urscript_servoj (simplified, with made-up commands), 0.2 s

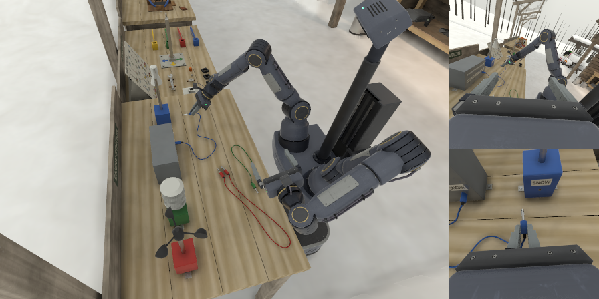R joints 2 35 -46 98 78 33 76, 541 -454 75, 64 3 -77, 5 -100 0, 14. L joints 35 7 15 104 58 98 76, 373 173 366, 2 -100 -7, -97 -3 25, 110. Torso joints 487. Base. Camera 668 621 1010, -19 -62 -76, -97 26 3
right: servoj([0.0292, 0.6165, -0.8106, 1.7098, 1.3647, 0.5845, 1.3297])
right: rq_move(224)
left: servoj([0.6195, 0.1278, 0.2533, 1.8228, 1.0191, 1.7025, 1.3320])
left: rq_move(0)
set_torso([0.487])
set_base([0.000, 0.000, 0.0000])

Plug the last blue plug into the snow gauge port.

right: servoj([0.1094, 0.7207, -0.8028, 1.5565, 1.3633, 0.6205, 1.4172])
right: rq_move(255)
set_base([0.000, 0.000, 0.0001])
